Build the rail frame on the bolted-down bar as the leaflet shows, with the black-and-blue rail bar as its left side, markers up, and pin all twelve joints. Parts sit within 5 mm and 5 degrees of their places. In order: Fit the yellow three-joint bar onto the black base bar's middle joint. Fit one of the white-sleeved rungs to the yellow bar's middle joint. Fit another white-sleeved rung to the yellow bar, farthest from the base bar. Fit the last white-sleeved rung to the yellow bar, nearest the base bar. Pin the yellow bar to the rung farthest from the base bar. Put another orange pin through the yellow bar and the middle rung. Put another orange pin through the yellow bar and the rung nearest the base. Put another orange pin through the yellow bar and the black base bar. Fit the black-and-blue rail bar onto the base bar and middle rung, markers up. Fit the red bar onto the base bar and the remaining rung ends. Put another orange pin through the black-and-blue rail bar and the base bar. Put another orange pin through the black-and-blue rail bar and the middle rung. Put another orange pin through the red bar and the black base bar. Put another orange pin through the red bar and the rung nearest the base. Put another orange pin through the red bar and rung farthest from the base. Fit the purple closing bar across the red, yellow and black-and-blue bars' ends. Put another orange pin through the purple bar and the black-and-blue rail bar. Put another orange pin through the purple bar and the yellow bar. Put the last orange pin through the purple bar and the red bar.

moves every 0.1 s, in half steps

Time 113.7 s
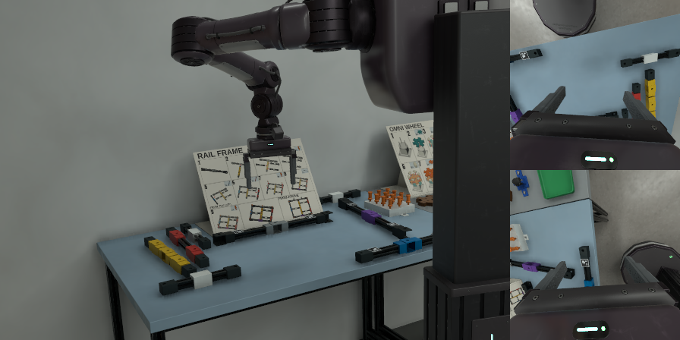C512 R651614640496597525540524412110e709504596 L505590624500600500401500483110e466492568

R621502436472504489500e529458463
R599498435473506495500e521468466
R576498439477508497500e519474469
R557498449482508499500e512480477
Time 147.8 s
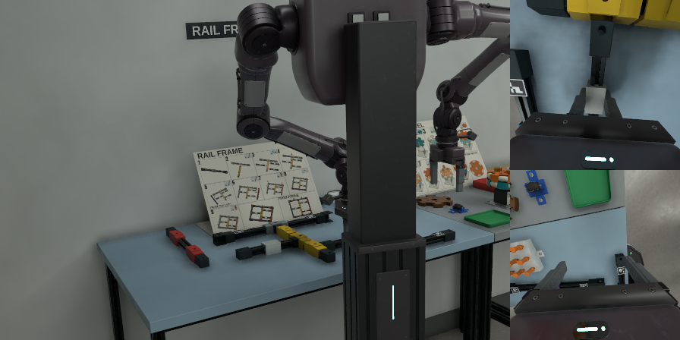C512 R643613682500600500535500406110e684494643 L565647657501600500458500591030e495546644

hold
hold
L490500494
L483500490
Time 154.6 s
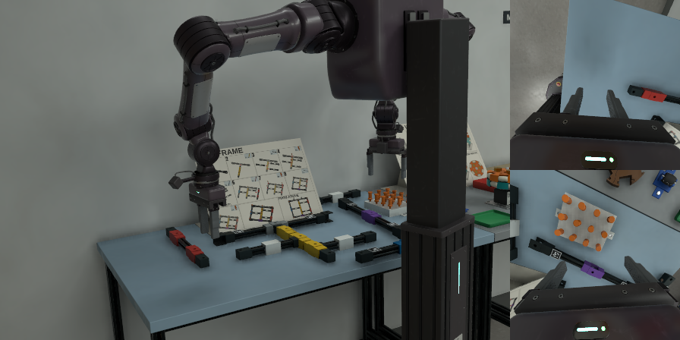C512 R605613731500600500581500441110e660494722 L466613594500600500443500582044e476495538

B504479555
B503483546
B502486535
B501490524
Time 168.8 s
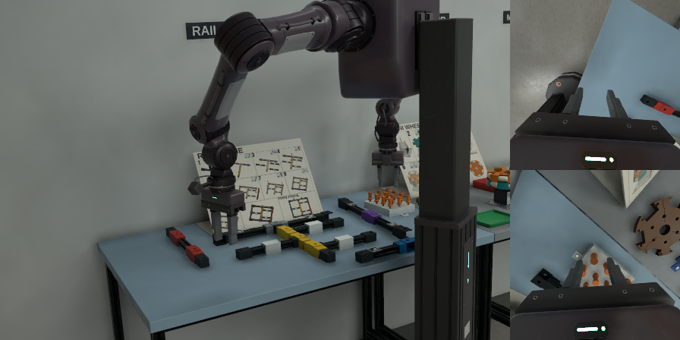C512 R616632762500600500594500466044e646496740 L475613582500600500430500572044e495495528

R499530498
R502530499500500500497
R502526499
R501514497502500499497
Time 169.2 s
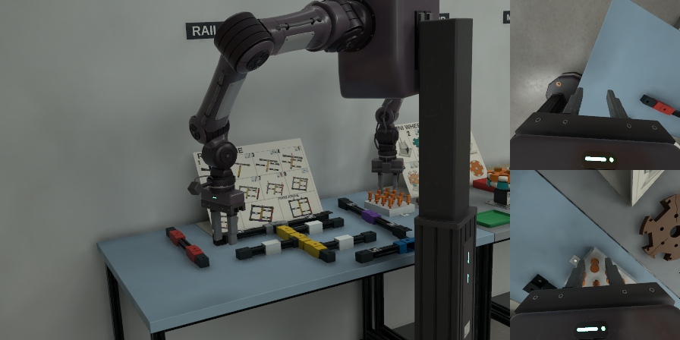C512 R616638762500600500594500466037e641501742 L475613582500600500431500572044e495495528

R501504497
R500498500500500500497
R500498500
R499498498501500502497
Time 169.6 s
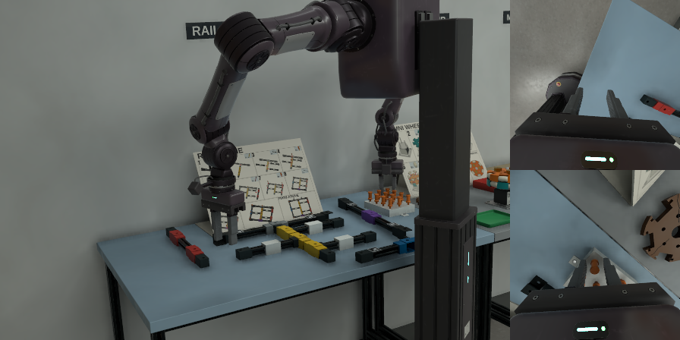C512 R616639762500600500594500466031e640501742 L475613582500600500431500572044e495495528

hold
R502498499500500500497
hold
R500500500500500500475
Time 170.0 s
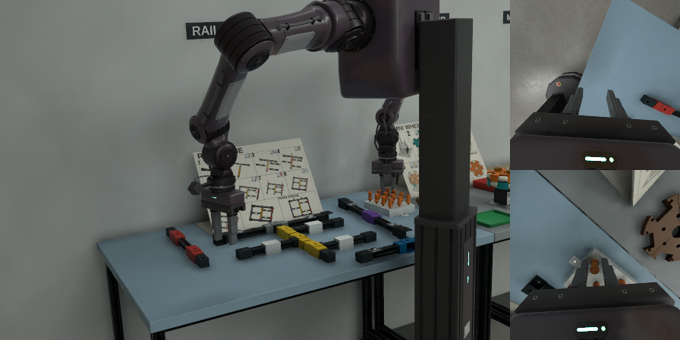C512 R616639762500600500594500466025e641501742 L475613582500600500430500572044e495495528

hold
R501498497
hold
R502496499
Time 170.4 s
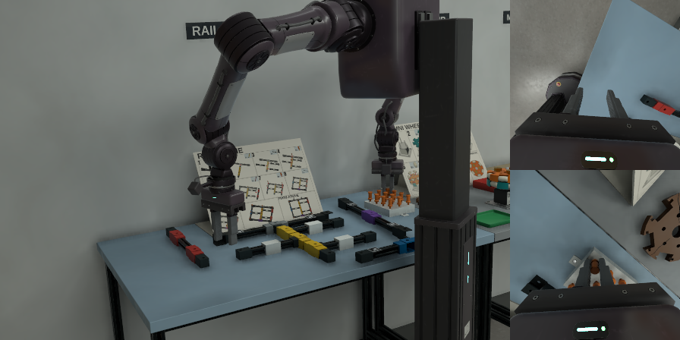C512 R616639762500600500594500466015e641501742 L475613582500600500430500572044e495495528

R501478497
R501456496
R498442492
R490438482
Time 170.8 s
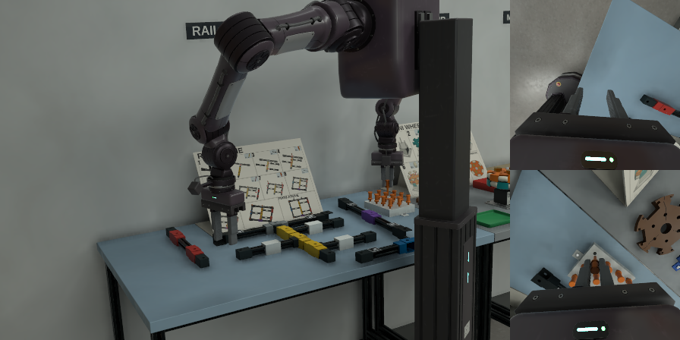C512 R615629761500600500594500466015e647496739 L475613582500600500431500572044e495495528

R475440462
R459446437
R448460422
R444474415
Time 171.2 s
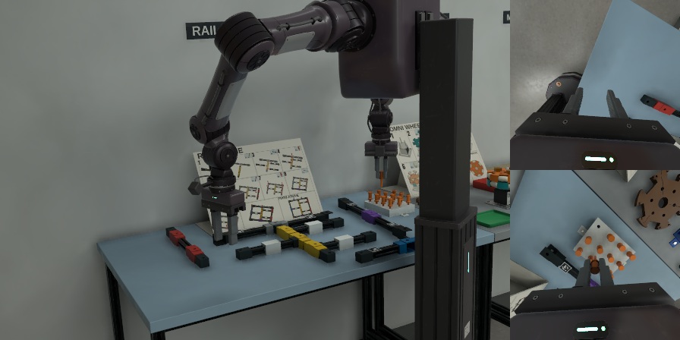C512 R606619747500600500594500466015e653492736 L475613582500600500430500572044e495495528

R443490411
R441498412
R441504412
R443506411
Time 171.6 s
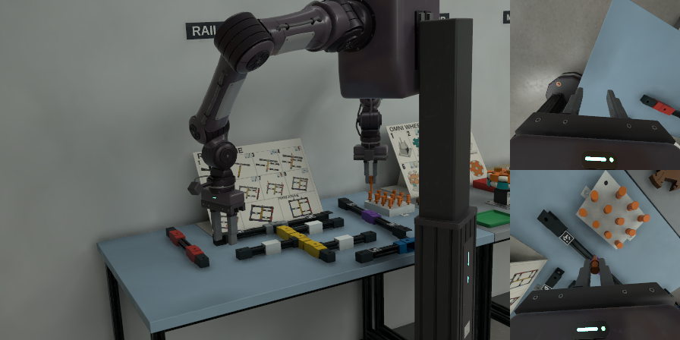C512 R592619728500600500594500466015e647495740 L475613582500600500431500572044e495495528

R441506412e429532526
R440504410e418534526
R441504412
R445506410
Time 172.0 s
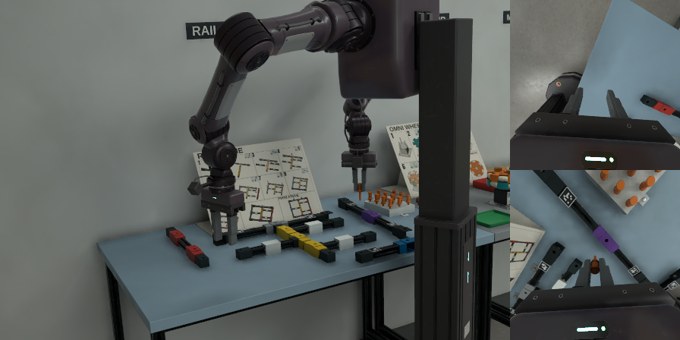C512 R579620708500600500594500466015e630503745 L475613582500600500431500572044e495495528

R443506411
R444506413
R442506413e390548484
R443506411
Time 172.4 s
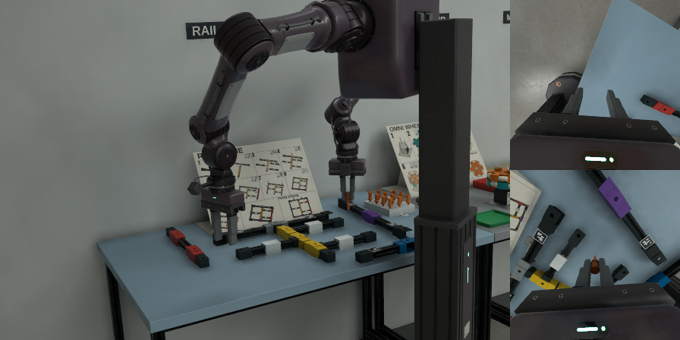C512 R566622689500600500594500466015e608514744 L475613582500600500431500572044e495495528

R443504411
R443504411
R442506413
R444506413e409536436
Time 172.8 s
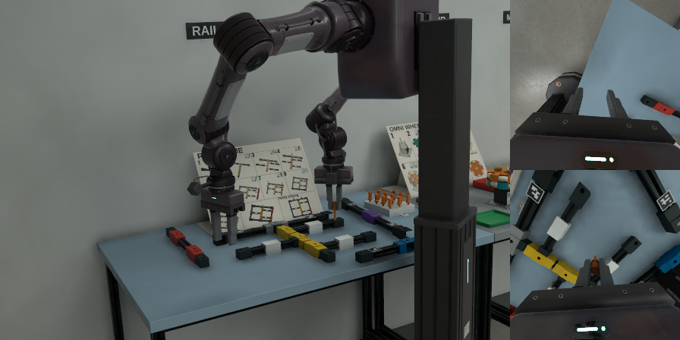C512 R552623669500600500594500466015e586525733 L475613582500600500431500572044e495495528

R444504413
R444506413
R447512416
R450518421
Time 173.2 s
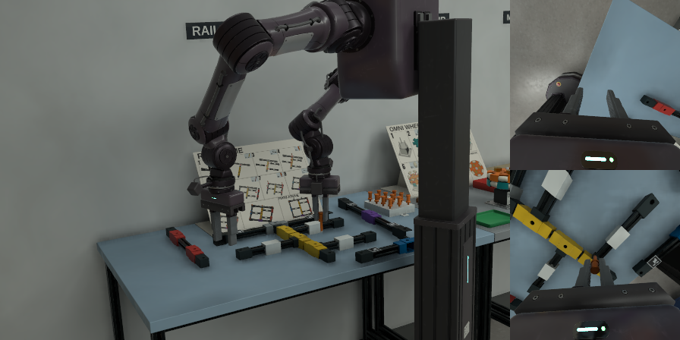C512 R540625650500600500594500466015e570532717 L475613582500600500430500572044e495495528

R463522442
R479524467
R492516488
R501506497
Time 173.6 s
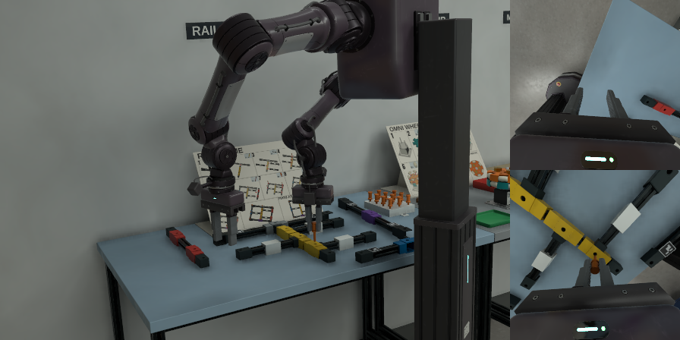C512 R535630643500600500594500466015e565535707 L475613582500600500430500572044e495495528

R503500501
hold
hold
hold
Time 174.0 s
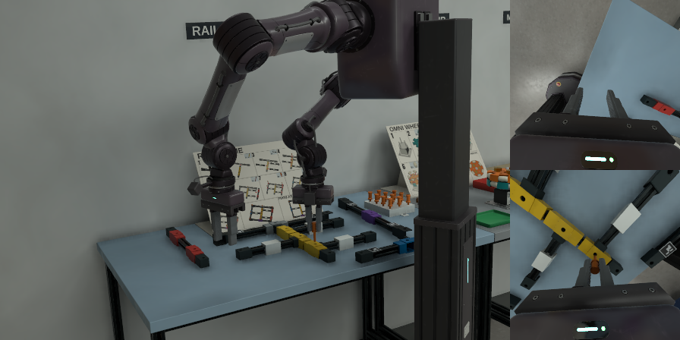C512 R535630643500600500594500466015e565535707 L475613582500600500431500572044e495495528

hold
R503498503
hold
hold
hold
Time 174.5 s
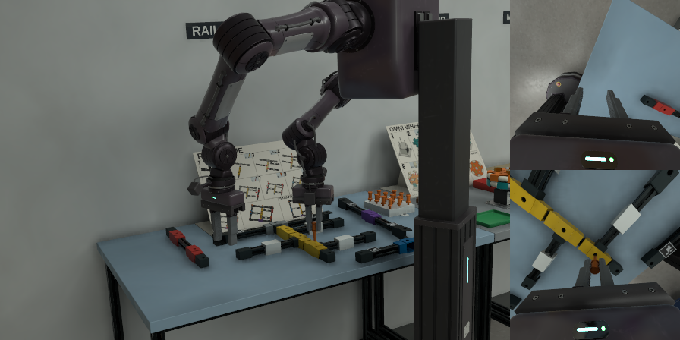C512 R535630644500600500594500466015e565535708 L475613582500600500430500572044e495495528

R502506499
R502512499
R504518501
R503522501
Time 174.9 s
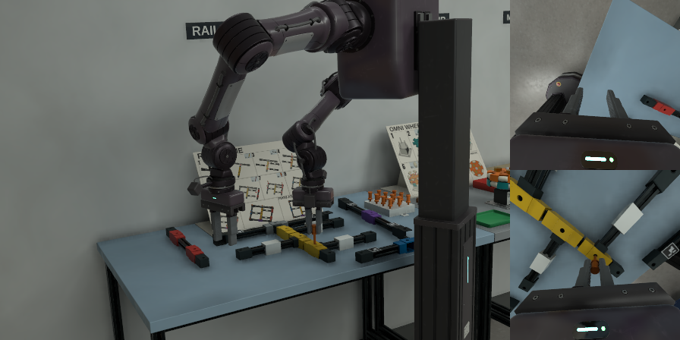C512 R535632643500600500594500466015e565536707 L475613582500600500430500572044e495495528

R503526501
R504528499e496502489
R503526501
R501520502
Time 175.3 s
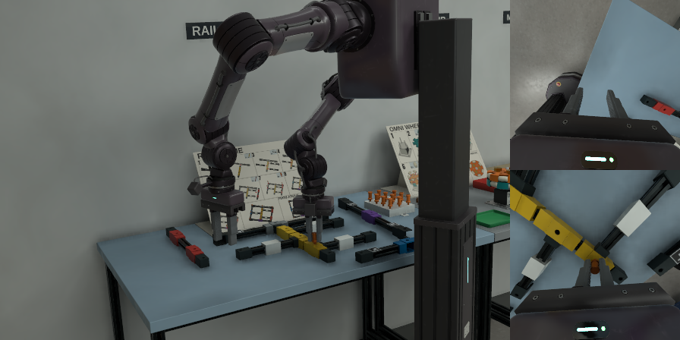C512 R535638644500600500594500466015e565537705 L475613582500600500430500572044e495495528

R504510499
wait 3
R503502501500500500510
hold
hold
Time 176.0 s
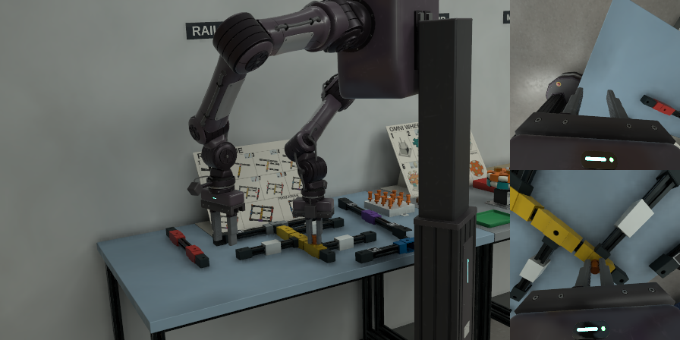C512 R535639643500600500594500466015e565537705 L475613582500600500431500572044e495495528

hold
hold
hold
R502486499
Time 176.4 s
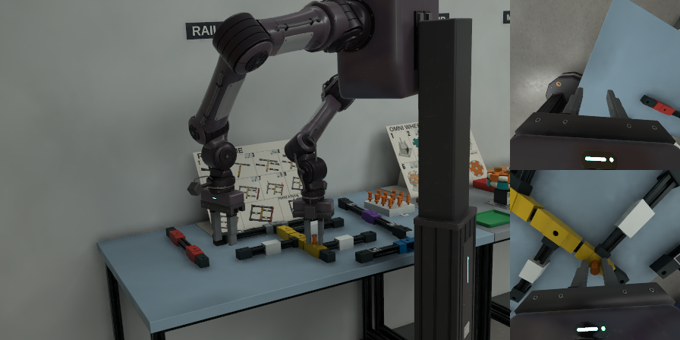C512 R535640644500600500594500466025e566538705 L475613582500600500430500572044e495495528

R502466499
R506452505
R509448510
R520456525
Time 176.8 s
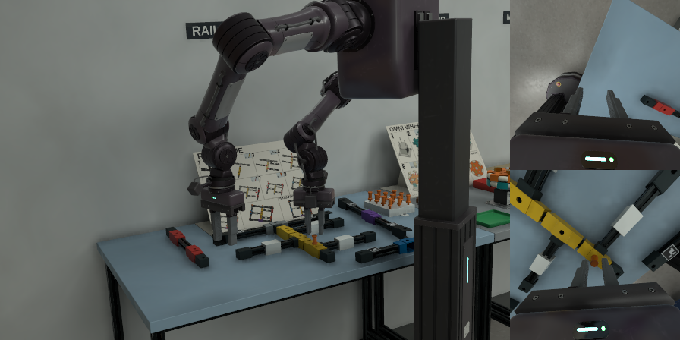C512 R536631644500600500594500466025e566535708 L475613582500600500430500572044e495495528

R540468548
R555480569
R562492579
R567498582e559470569
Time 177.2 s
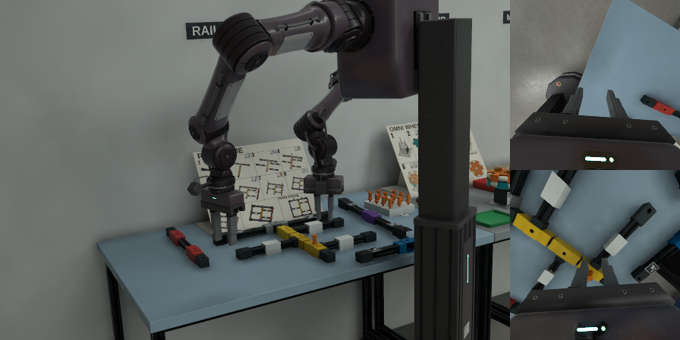C512 R546626658500600500594500466025e575531722 L475613582500600500431500572044e495495528

R568500584
R564500583
R565500582
R567500582
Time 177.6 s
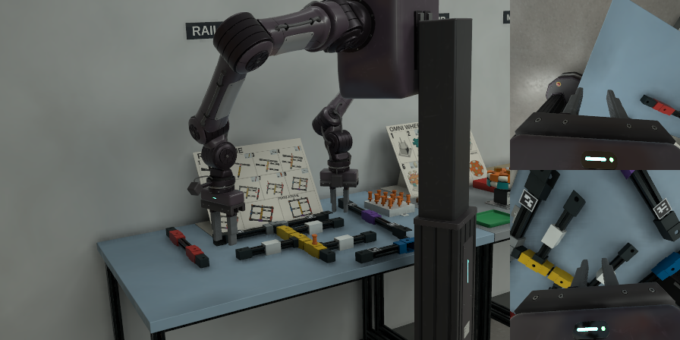C512 R560626676500600500594500466025e593523737 L475613582500600500430500572044e495495528

R567500582
R566500584e588448533
R566500584
R565498582
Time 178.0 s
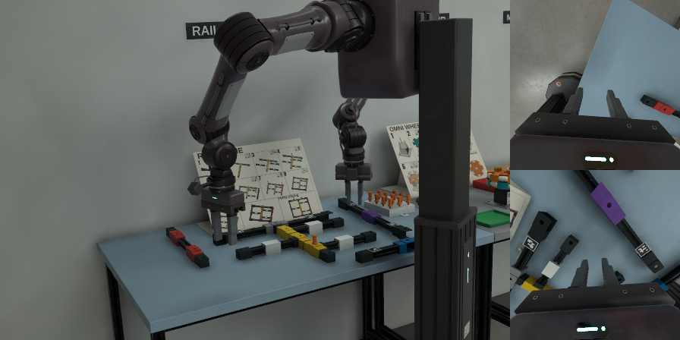C512 R575626695500600500594500466025e614512744 L475613582500600500430500572044e495495528

R565500582
R565500582
R565500582
R565500582
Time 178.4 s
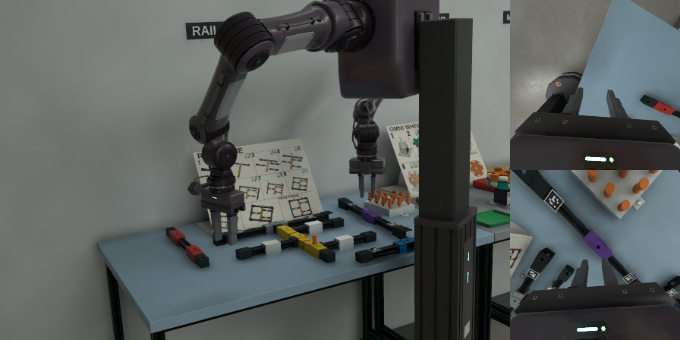C512 R589626713500600500594500466025e634502744 L475613582500600500430500572044e495495528

R566500584
R566498584
R564498583
R564500583
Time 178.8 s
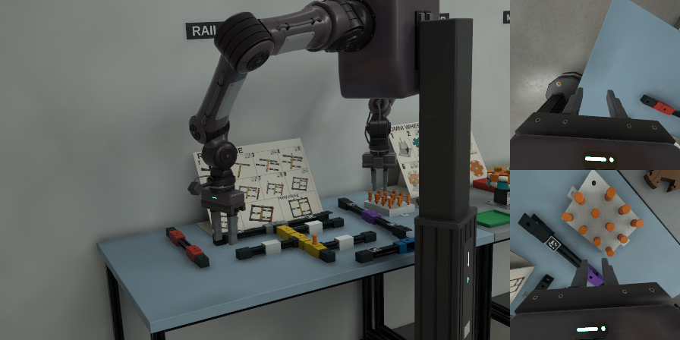C512 R603626732500600500594500466025e648495739 L475613582500600500430500572044e495495528

R565500580
R564504578
R558514572
R544526555
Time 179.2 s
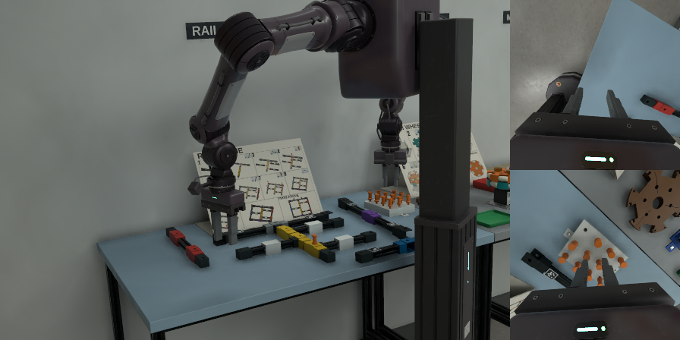C512 R616627749499600500594500466025e653493736 L475613582500600500431500572044e495495528

R527538532
R510544513
R503546503
R501536497
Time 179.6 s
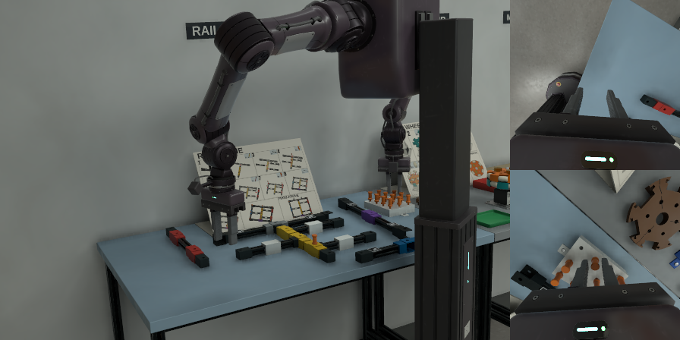C512 R620637754500600500594500466025e647498739 L475613582500600500431500572044e495495528

R501516497
hold
hold
hold
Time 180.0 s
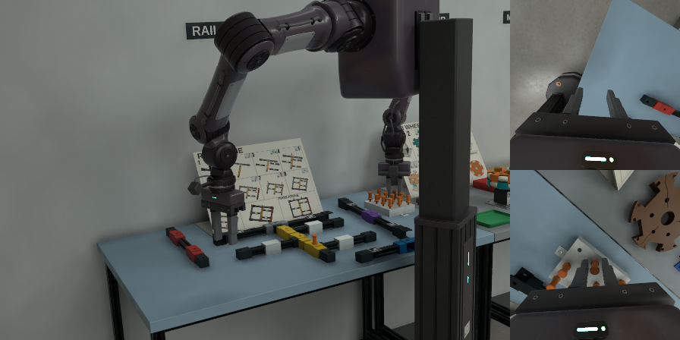C512 R620639754500600500594500466025e645500740 L475613582500600500431500572044e495495528

R501498497500500500475
hold
hold
hold
hold
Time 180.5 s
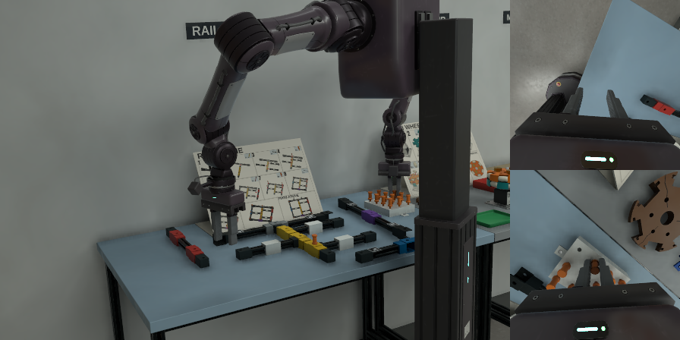C512 R620639754500600500594500466015e645499740 L475613582500600500430500572044e495495528

hold
R500488500
R500468500
R499450496
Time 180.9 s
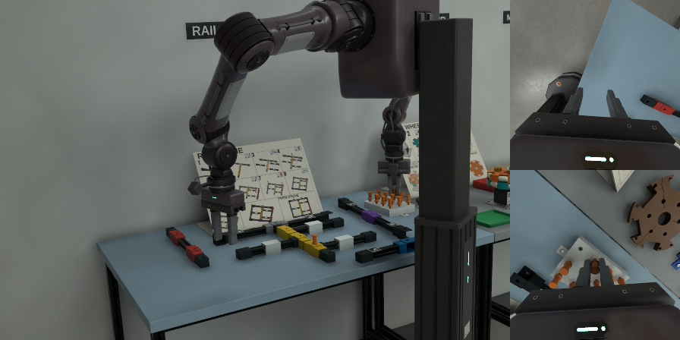C512 R620636754500600500594500466015e648497739 L475613582500600500431500572044e495495528

R495440491
R478436477
R460438458
R442450443
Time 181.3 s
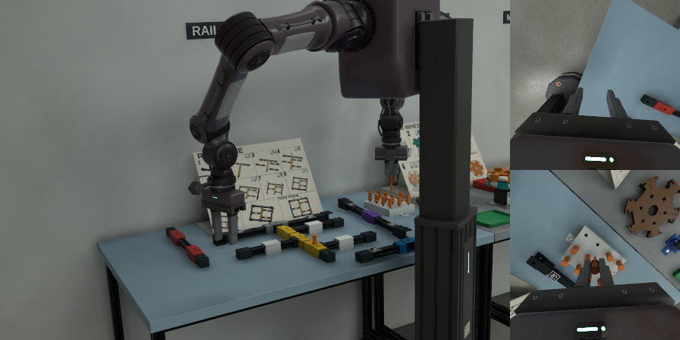C512 R615622749499600500594501466015e656491735 L475613582500600500430500572044e495495528

R430468432
R425484427
R426496425
R426504425
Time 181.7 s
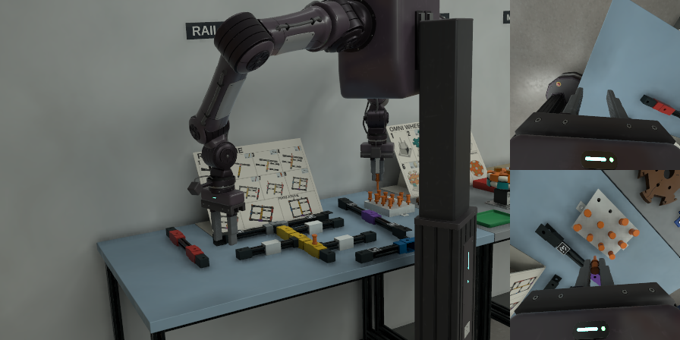C512 R599618734500600500594500466015e651494738 L475613582500600500430500572044e495495528

R426506425
R427506426
R427506426e411542524
R426506425
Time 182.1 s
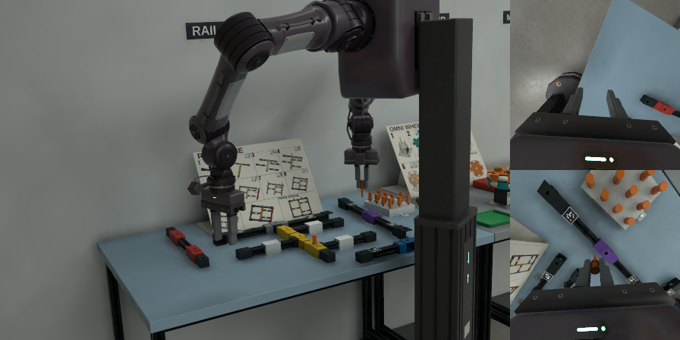C512 R582620717500600500594500466015e635502744 L475613582500600500431500572044e495495528

R424506425
R426506425
R427506426
R427506426
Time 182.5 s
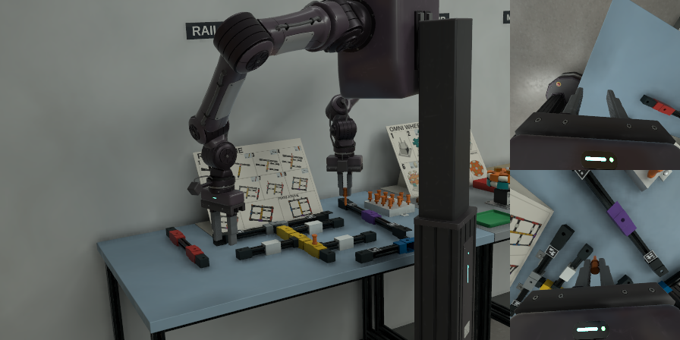C512 R565621701500600500594500466015e614513744 L475613582500600500431500572044e495495528

R427506426e392540475
R427506426
R427506426
R427506426
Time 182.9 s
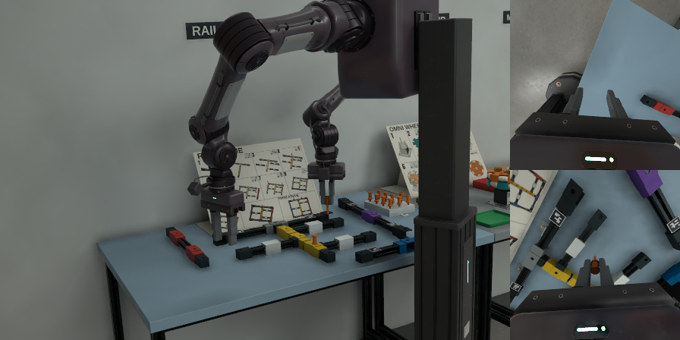C512 R548623684500600500594500466015e591522737 L475613582500600500431500572044e495495528

R427506428
R427508428
R430514430e420520431
R444522442
